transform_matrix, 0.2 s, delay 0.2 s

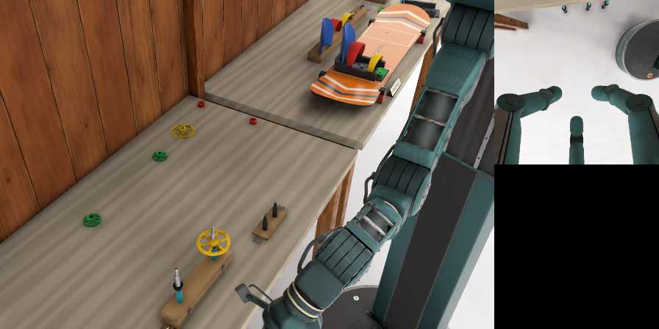R 666 126 1072, 0 0 -100, -96 27 0, 45, tips 0 -30 153, 27 15 153, -27 15 152. Base. Camera 1012 408 1855, -51 -58 -63, -76 65 1
matrix: -0.275 -0.962 -0.001 0.666 -0.962 0.275 0.000 0.126 0.001 0.001 -1.000 1.072; gripper: 0.045; thumb: 0.000 -0.030 0.153; index: 0.027 0.015 0.153; middle: -0.027 0.015 0.152
base: 0.000 0.000 0.000

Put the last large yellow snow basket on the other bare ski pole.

matrix: -0.275 -0.961 -0.001 0.667 -0.961 0.275 0.000 0.125 0.000 0.001 -1.000 1.071; thumb: 0.000 -0.031 0.153; middle: -0.026 0.016 0.152
base: 0.009 0.000 -0.062
